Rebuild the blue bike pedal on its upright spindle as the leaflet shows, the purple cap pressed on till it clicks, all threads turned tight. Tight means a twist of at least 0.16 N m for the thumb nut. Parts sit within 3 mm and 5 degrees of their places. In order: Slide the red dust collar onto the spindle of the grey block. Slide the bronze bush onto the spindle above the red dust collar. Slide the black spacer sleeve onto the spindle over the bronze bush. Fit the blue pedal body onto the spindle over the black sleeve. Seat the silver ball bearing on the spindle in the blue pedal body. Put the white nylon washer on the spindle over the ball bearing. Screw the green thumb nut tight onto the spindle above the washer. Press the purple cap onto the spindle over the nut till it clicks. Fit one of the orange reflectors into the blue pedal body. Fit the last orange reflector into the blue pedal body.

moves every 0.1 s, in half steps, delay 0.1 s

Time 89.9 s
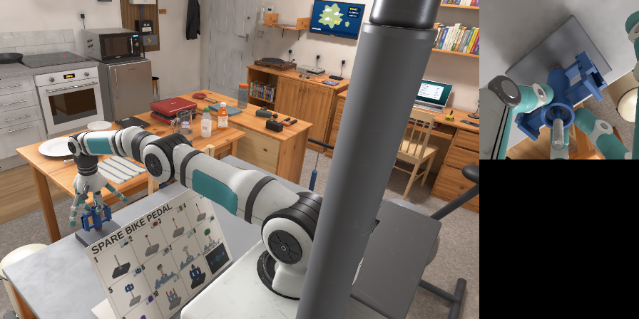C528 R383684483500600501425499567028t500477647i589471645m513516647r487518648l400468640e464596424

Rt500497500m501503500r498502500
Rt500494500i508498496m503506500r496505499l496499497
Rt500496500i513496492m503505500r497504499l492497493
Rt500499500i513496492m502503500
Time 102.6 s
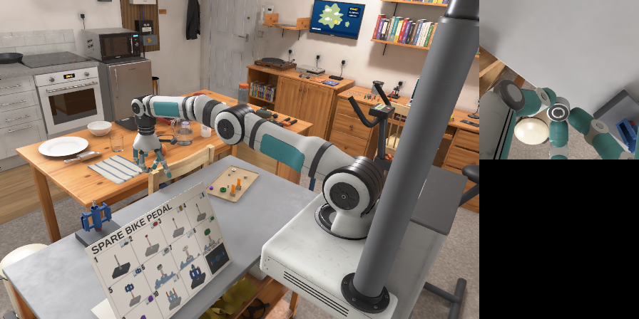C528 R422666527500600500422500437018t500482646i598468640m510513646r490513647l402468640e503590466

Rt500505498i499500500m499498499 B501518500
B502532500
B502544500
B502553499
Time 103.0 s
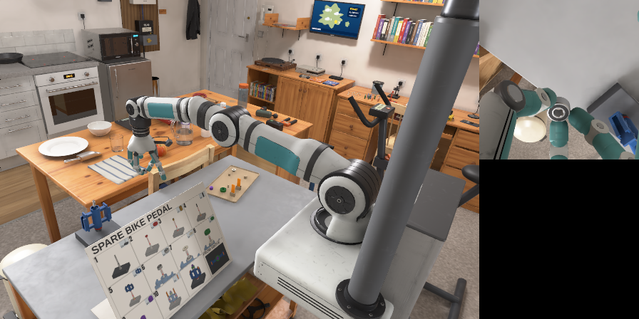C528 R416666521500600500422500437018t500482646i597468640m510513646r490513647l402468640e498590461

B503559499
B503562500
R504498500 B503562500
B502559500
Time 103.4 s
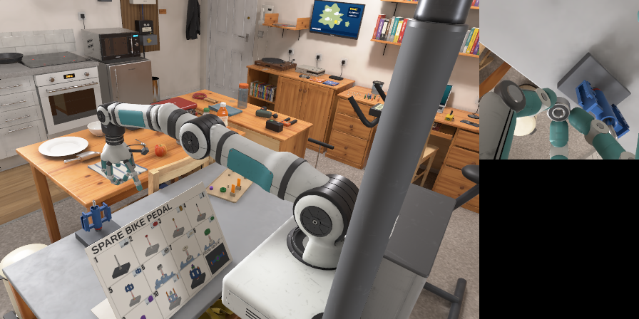C528 R401666503500600500422500437018t500482646i597468640m510513646r490513647l402468640e482590443

B502553500
B502544500
B502533499
B501520499
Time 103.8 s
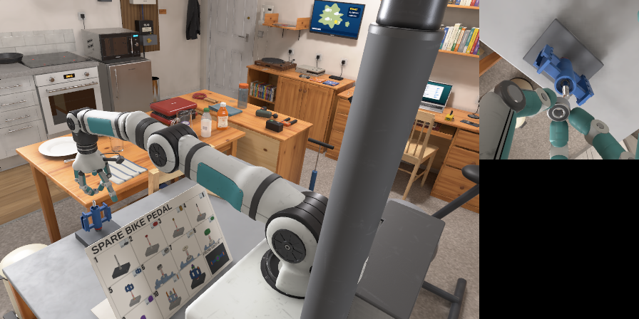C528 R385666486501600500422501437018t500482646i597468640m510513646r490513647l402468640e467590425

hold
hold
hold
hold
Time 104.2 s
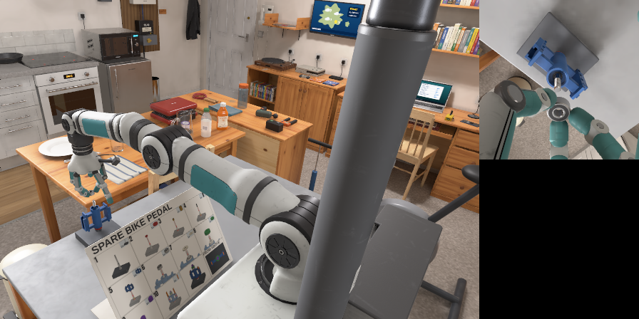C528 R383666483500600500422500437018t500482646i597468640m510513646r490513647l402468640e464590422

hold
hold
hold
hold
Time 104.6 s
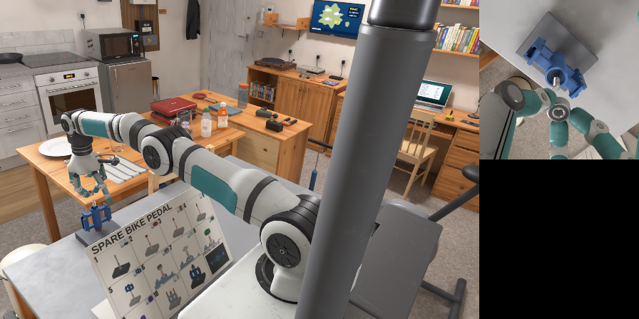C528 R382666482500600500422500437018t500482646i597468640m510513646r490513647l402468640e464590422

R506500501
R510516503
R511530505
R510524503
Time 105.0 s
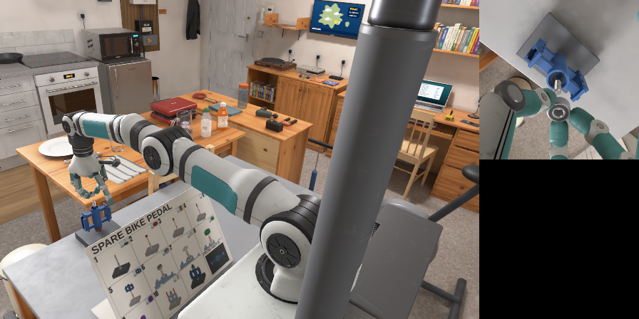C528 R383668483500600500422500437018t500482646i597468640m510513646r490513647l402468640e464591422

hold
hold
hold
R506502499
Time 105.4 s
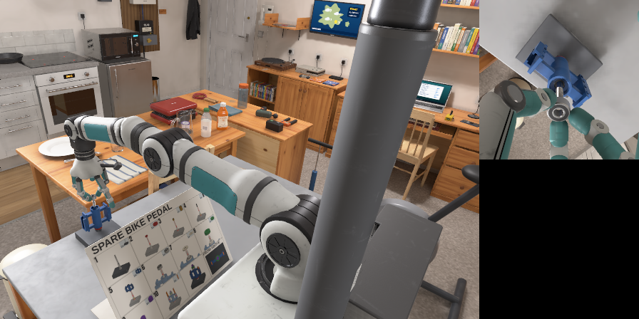C528 R383671484500600500422500437018t500482646i597468640m510513646r490513647l402468640e464592422

R506508499
R504508498
R504506498500496500500
R504502498500478500500
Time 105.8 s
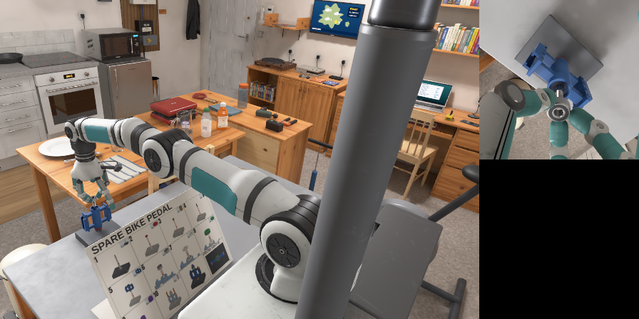C528 R383672483500600500422500437018t500482646i597468640m510513646r490513647l402468640e464593422

R504500498500460500500
R504500498500452500500
R504500498500448500500
R506500499500448500500
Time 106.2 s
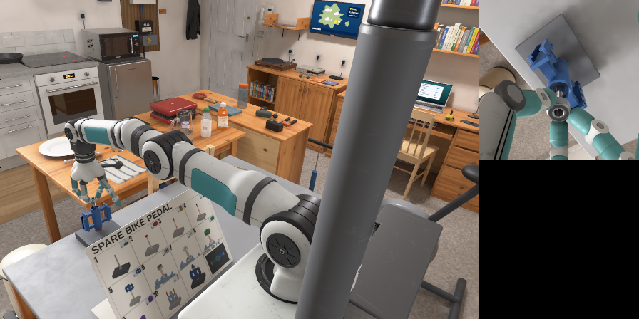C528 R383673483501600500444500417018t500482646i597468640m510513646r490513647l402468640e464594422

R506502499500452500500
R504510498500472500500
R504520498500490500500
R504528498
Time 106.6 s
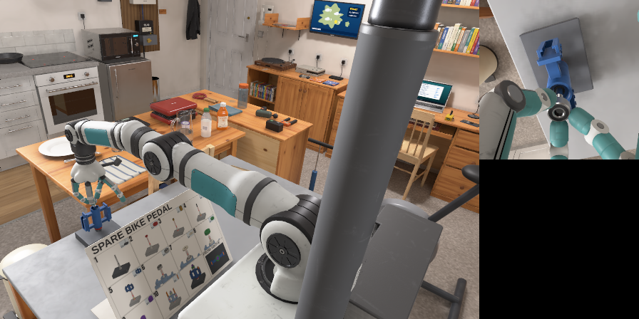C528 R383674483501600500468501405018t500482646i597468640m510513646r490513647l402468640e463595422

R504526498
R506520499m497498499r501497499
R504510498
hold
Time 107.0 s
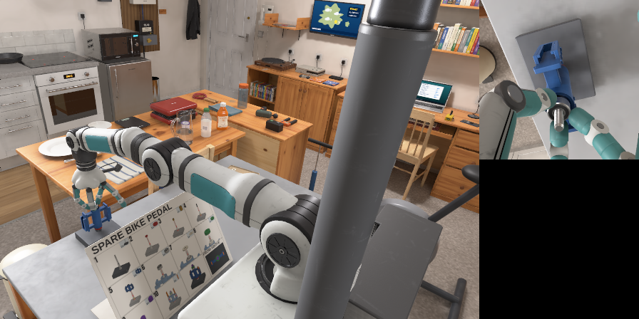C528 R384680483501600500469500405018t500483646i597468640m510514647r490514647l402468640e463599422

hold
hold
Rt500502499m499498499r501499499
Rt500501500m500499500r500499500
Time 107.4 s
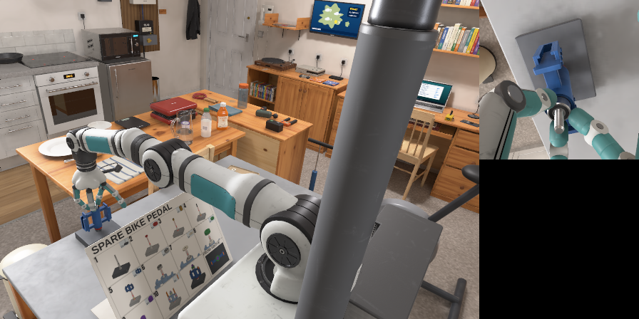C528 R383681483501600500469501405019t500483646i597468640m510514647r490514647l402468640e463599422

Rt500499500m500501500r500501500
Rm500501500r499501500
Rt500499500m501501500
Rt500499500m501501500r499501500
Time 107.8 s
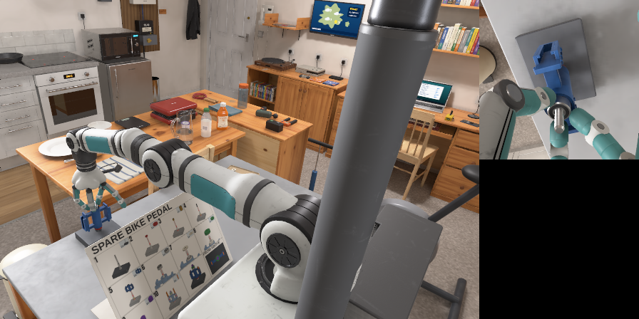C528 R383681483501600500469501405021t500481647i597468640m510515647r489515647l402468640e463599422

R506498499t500496500m503504500r497504500
Ri501500499l499500499
Ri508498495l492497495
Ri509497494l489496492
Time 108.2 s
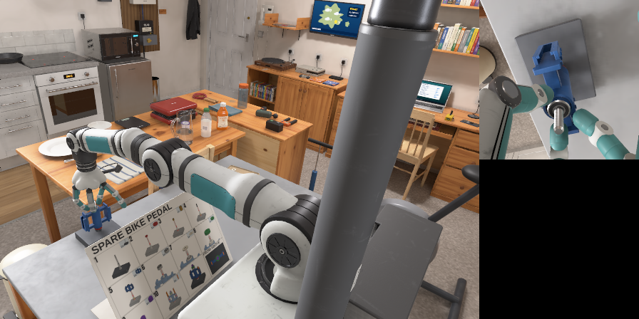C528 R384681483501600500469501405028t500478647i597468640m513518647r487517647l402468640e463599422

R504490498i508497494l489496492
R504476498i507498495l492498494
R504462498i506498496m500500499r500500499l495499496
R504454498i505499497
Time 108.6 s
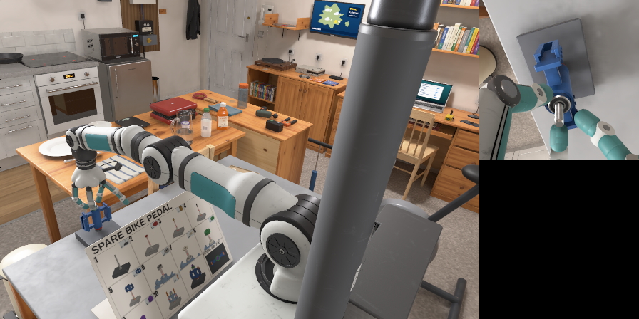C528 R383678483501600500469501405030t500477647i609465633m514519647r486519647l389464631e463597422

R506462499i503499497
Rl499499499
Ri502499498
R504498498i504499496
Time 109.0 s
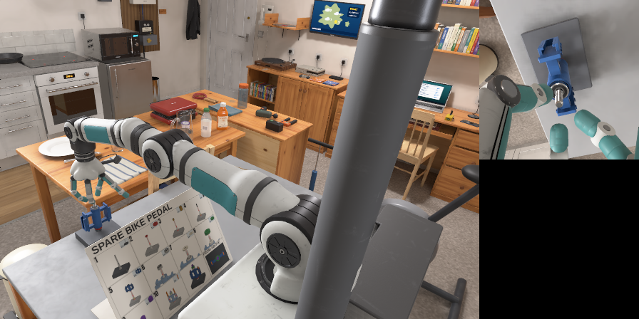C528 R384672483501600500469501405030t500477647i610464632m513519646r486518646l388464630e464593422

Ri504499496
Ri502499498
Rt500499500
Rt500490503i499500501m506508503r494508503l504501503
Rt500469507i489504509m518525507r482525507l512504510
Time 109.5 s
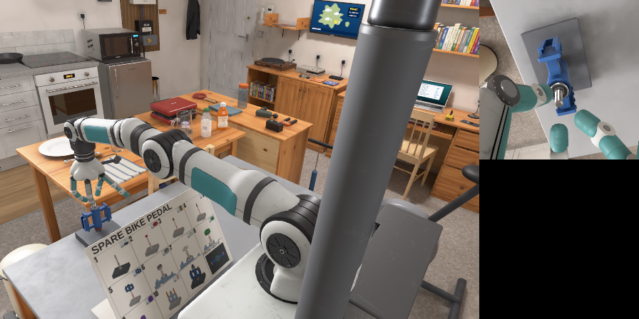C528 R383672483501600500469501405031t500476647i612463630m514519646r486519646l387463629e464593422

Rt500450504i479507514m531542504r469543504l521507514
Rt500449497i477508514m533544497r468545497l522508513
Rt500463493i484505508m523531493r477532493
Rl508503504
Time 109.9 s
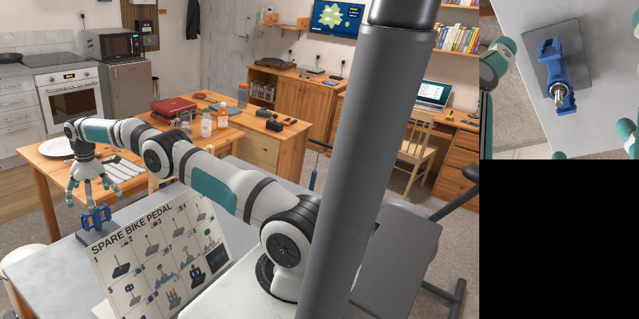C528 R383672483501600500469501405139t500422650i591470644m546562651r455563651l409471644e464593422

hold
hold
hold
Rt500505500i497501501m499498500r501498500l502500500
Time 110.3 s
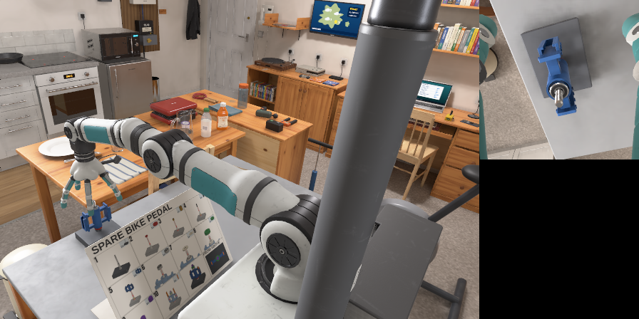C528 R383672483501600500469501405158t500410647i586472646m553572646r447573647l414472647e464593422

Rt500509500i494502501m496495500r503495500l505501500
Rt500511500i491503500m495493500r505493500l508502500
Rt500510500i490503500m494492500r506492500l509503500
Rt500507500i490503500m494492500r506492500l510503500
Rt500505500i490503500m494492500r506492500l510503500
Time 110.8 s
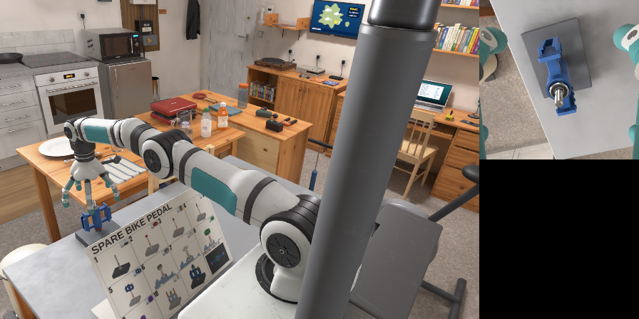C528 R383672483501600500469501405143t500422647i577475647m547564647r453565647l423475647e464593422

Rt500504500i490504500m493492500r506492500l510504500
Rt500505500i489504500m493491500r507491500l510504500
Rt500506500i489504500m493491500r507491500l510504500
Rt500507500i489503500m493491500r507491500l510503500
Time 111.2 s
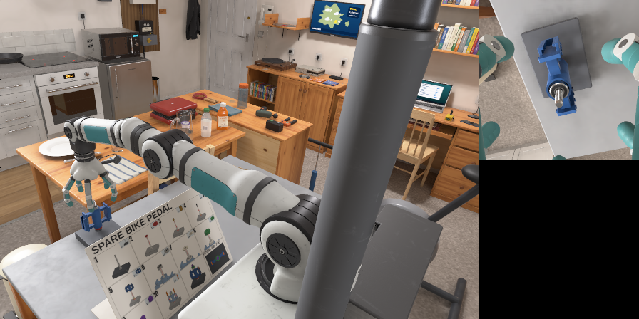C528 R383672483501600500469501405122t500429647i564479647m539554647r460555647l435479647e464593422

Rt500508500i489503500m493491500r507491500l511503500
Rt500508500i489503500m493490500r507491500l511503500
Rt500508500i489504500m493490500r507490500l511503500
Rt500508500i489504500m493490500r507490500l511504500
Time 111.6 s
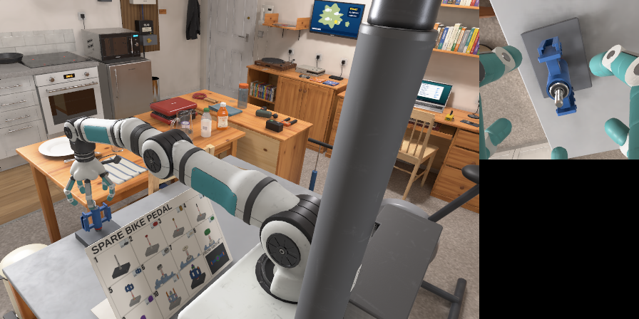C528 R383672483501600500469501405100t500437647i553483647m532545647r467545647l446482647e464593422

Rt500509500i489504500m493490500r507490500l511504500
Rt500510500i489504500m493490500r507490500l511504500
Rt500511500i489504500m493491500r507491500l511504500
Rt500511500i489504500m494491500r507491500l511504500
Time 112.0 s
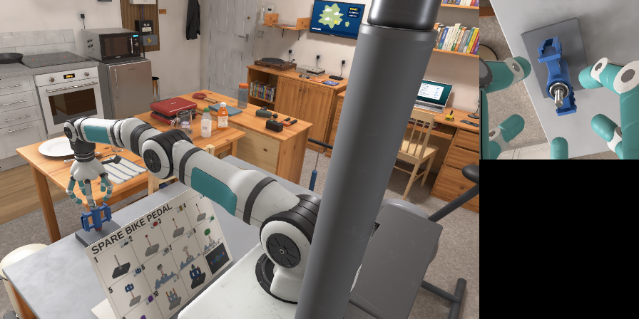C528 R383672483501600500469501405071t500449647i538488647m523532647r477532647l460487647e464593422

Rt500511500i488504500m493491500r507491500l511504500
Rt500511500i492502500m497495500r504493500l512503500
Rt500511499i494502499m497495499r503495499l506502499
Rt500511499i496501499m498496499r503496499l505501499
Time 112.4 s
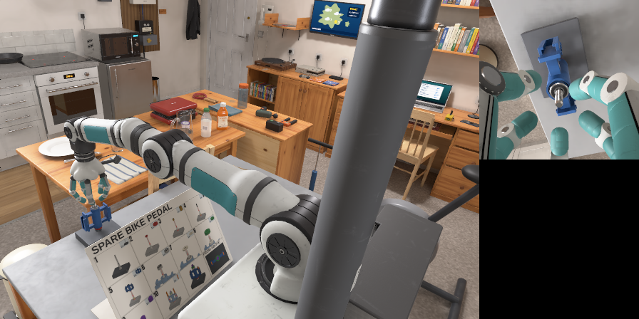C528 R383672483501600500469501405045t500463647i526492647m516522647r484522647l473492647e464593422

Rt500511500m498497500
Rt500506498i489503496m494492496r506491496l511504496
Rt500499500i499500500m499500500r500499500l501500500
Rt500501501m500501501r499501501l499500501
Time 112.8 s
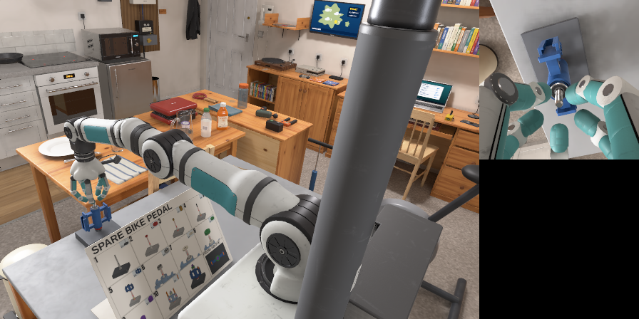C528 R383672483501600500469501405029t500476646i520493646m513517646r488517646l480493646e464593422

R506496499t500505499i495502498m497495498r503496498l505502498
R506486499500504500500t500515493i482506489m489484489r511485489l518506489
R508474501500510500500t500501500i502499501m501502501r499502501l498499501
R516464504500520502500m505507504
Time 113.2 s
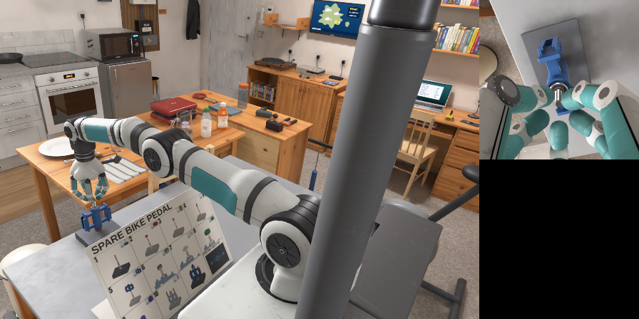C528 R384671483501600500468501405015t500482644i513496642m508511643r492511642l487496643e464592422

R527460507500526502500
R541468511500530500500m503504502
R551486516500530500500i502500501
R552500518500530500500
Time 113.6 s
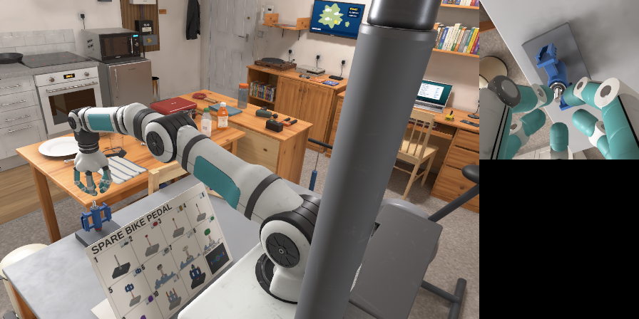C528 R388664485500600500452500412027t500478646i520493646m513517646r487518646l480493647e467580422

R549508516500528500500
R539512512500520500500
R527508507500512500500
R514504504
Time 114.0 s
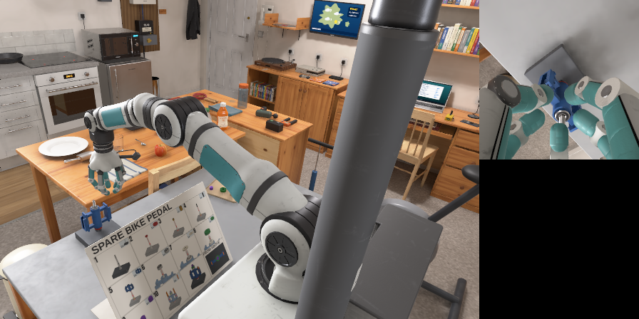C528 R397665488500600500436500423028t500478646i521493647m513518646r487518646l479493647e471572424

R506500501
hold
hold
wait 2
B500496500
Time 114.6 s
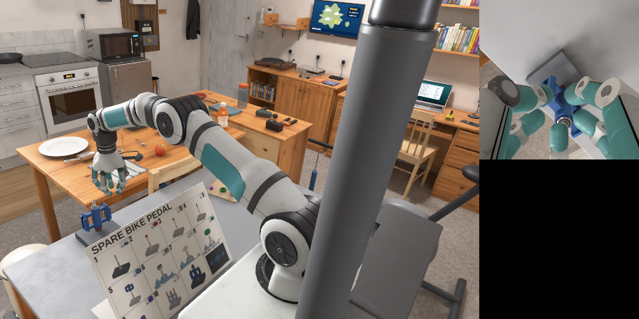C528 R399666489500600500434500425028t500478646i521493647m513518647r487518646l479493647e472572424

B500490500
B500483500
B499477500
B499470500
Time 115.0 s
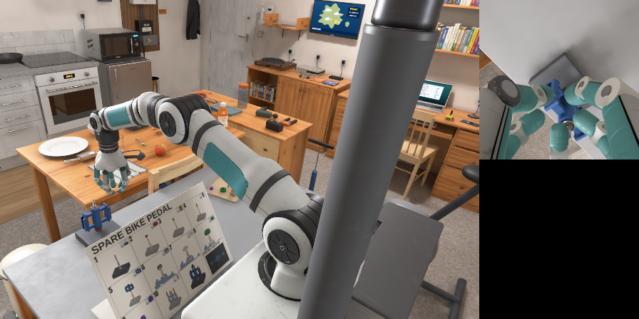C528 R401666492501600500434501425028t500478646i521493647m513518647r487518646l479493647e474572427

B499464500
B500458500
B499452500
B499447500
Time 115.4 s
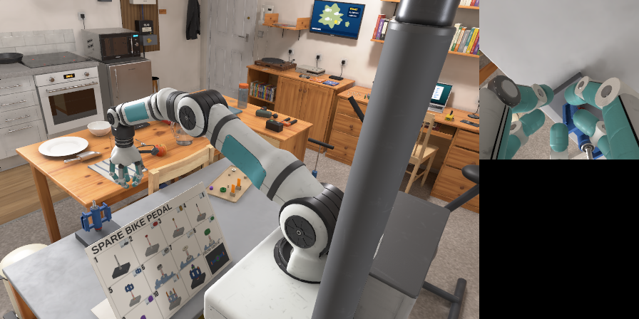C528 R411666503501600500434501425028t500478646i521493647m513518647r487518646l479493647e484572439

B499443500
B499439500
B499435500
B499432499
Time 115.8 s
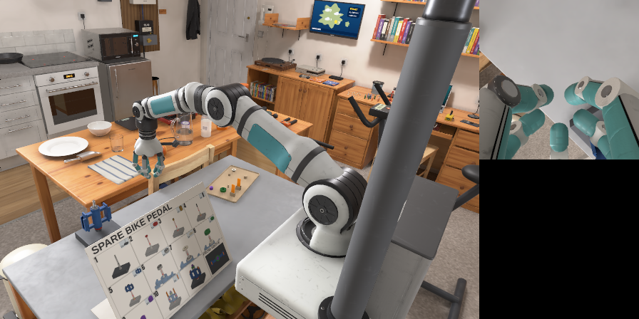C528 R427666522501600500434501425028t500478646i521493647m513518647r487518646l479493647e499572457

B499430499
B498428500
B498427500
B499427500
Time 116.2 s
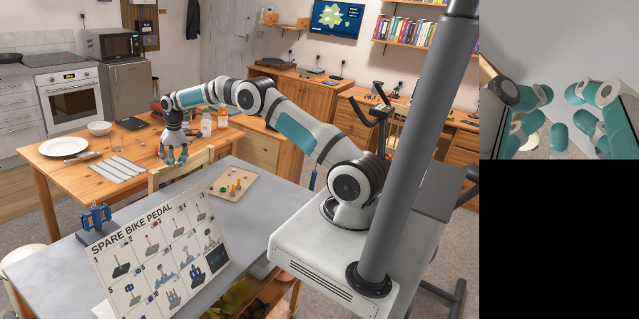C528 R446667545501600500434501425028t500478646i521493647m513518647r487518646l479493647e519572481

B499427500
B499428500
B498430500
B499432500
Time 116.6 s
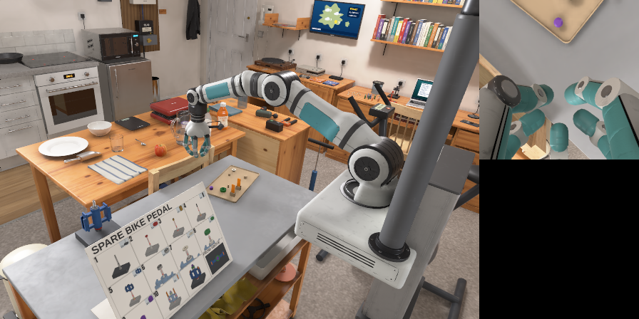C528 R466667570501600500434500425028t500478646i521493647m513518647r487518646l479493647e539572505

B499434499
B499438499
B498443500
B499447500
